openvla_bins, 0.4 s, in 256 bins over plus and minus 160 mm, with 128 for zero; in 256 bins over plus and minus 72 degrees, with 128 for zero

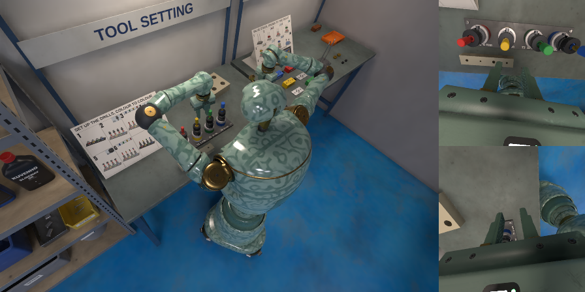R 239 -324 1229, -6 56 83, 66 65 -38, 30. L -84 -160 1103, -7 54 84, 86 -39 33, 36. Base. Camera 1069, 7 -55 -83

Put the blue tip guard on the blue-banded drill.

128 128 128 128 128 128 69 71 180 85 127 134 137 83 128 128 128
